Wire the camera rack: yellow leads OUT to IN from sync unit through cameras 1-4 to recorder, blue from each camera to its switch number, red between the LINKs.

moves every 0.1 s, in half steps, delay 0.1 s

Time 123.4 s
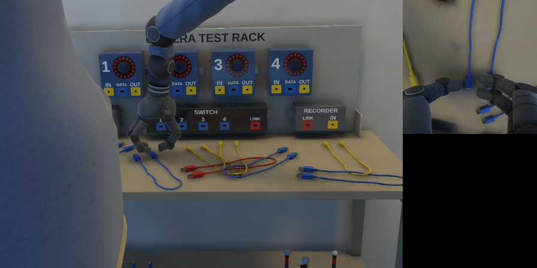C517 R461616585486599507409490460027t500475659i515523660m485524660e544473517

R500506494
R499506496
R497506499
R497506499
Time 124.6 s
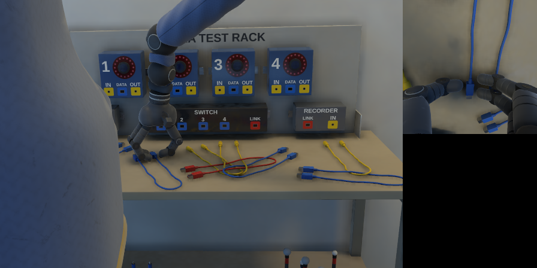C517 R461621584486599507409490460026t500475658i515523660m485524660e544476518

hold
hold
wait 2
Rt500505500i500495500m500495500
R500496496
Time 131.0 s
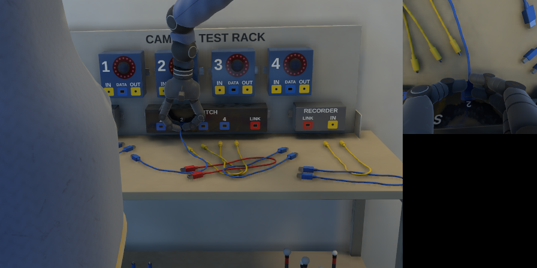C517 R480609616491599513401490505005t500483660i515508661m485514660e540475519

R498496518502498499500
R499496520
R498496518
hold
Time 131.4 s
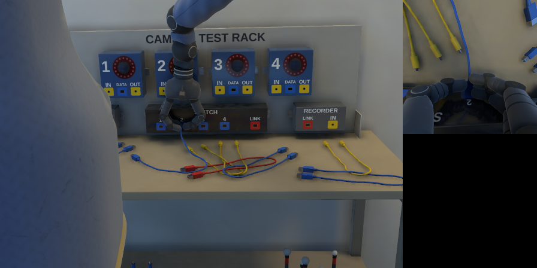C517 R480609617491599514401490504005t500483660i515507661m485514659e539475520

hold
R498496505
R497496497
R498496494
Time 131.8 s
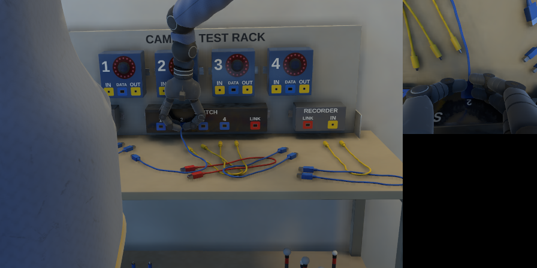C517 R480609617491599514401490504005t500483660i515507661m485514660e539476520

hold
R496496495
hold
Ri500483489
Rt500515490i500490492m500490494
Rt500502496i500505497m500501498
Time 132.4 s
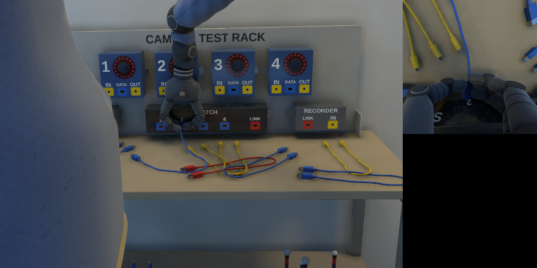C517 R480609617491599514401490504005t500483660i515507661m485514660e540475519

Rt500493499i500515499m500509500
Rt500491501i500516500m500510501
Rt500491501m500509502
Rt500496500i500505501m500504501
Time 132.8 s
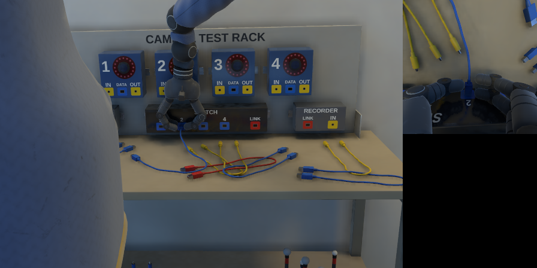C517 R480609616491599514401490504023t500476659i515521660m485522659e540475519

Rt500500499i500501500m500501500
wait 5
R499496498
hold
hold
R499496496
hold
hold
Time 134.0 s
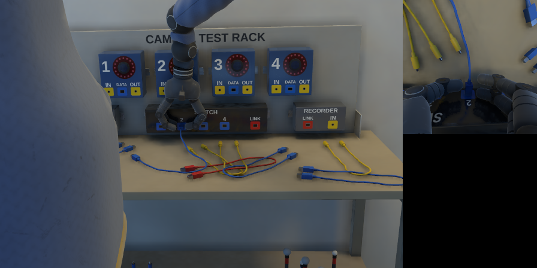C517 R480609616491599514401491504026t500475658i515523660m485524660e540475519

R499474487
R502456471
R499454438e542472475
R488468408500502500500e549476470
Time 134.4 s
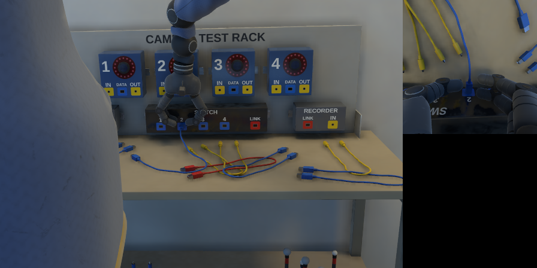C517 R481603612491599514401491504026t500475658i515523660m485524660e544472518

R458480409498510501500e526488483
R424486433498520501500
R397496467498534501500
R385498496498546501500
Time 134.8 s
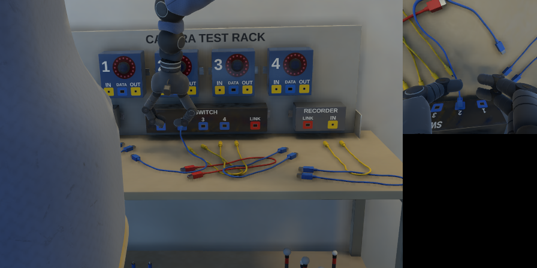C517 R470599596492599515402490515026t500475658i515523660m485524660e549468514

R384500511498552501500e404524550
R388504516498554501500e397526549
R403520521500546500500e405538542
R425536527501534502500e416546533
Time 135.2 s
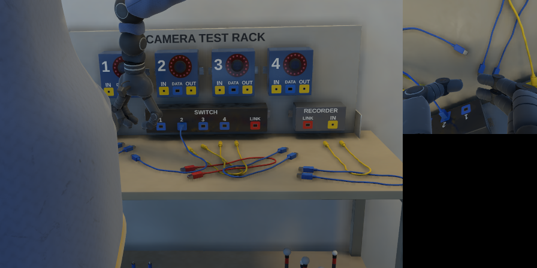C517 R446601599498599515414490551026t500475658i515523660m485524660e531472523

R460544524501520502500e442538521
R488540518e472534511
R502520510502500499500
hold
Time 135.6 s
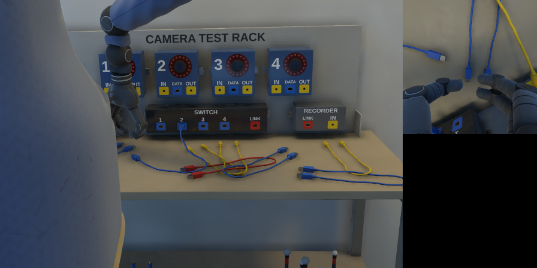C517 R439610604499599515421490561026t500475658i515523660m485524660e519480528

hold
hold
R497498497
R497502497
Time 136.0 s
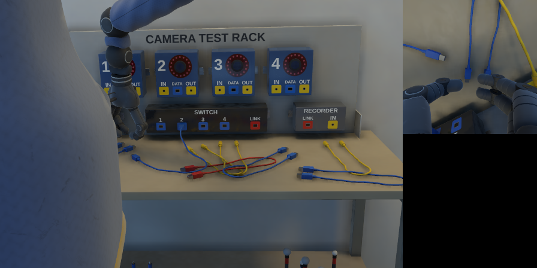C517 R439610604499599516421490560026t500475658i515523660m485524660e518480528

R496504495
R495506493500502500500
R495506493
R495506493
